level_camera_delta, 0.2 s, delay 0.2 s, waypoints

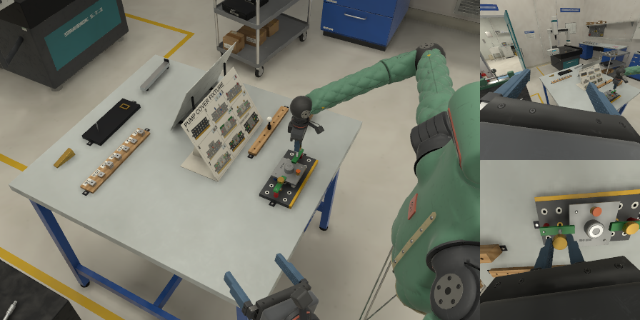R 202 1366 1322, 0 100 0, -34 0 -94, 27. L 9 798 443, -53 7 85, 82 30 49, 110. Base. Camera 1491, -2 74 67, 100 3 0

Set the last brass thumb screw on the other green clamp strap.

R500525500500501500474 L500500500500500500500 B500500500
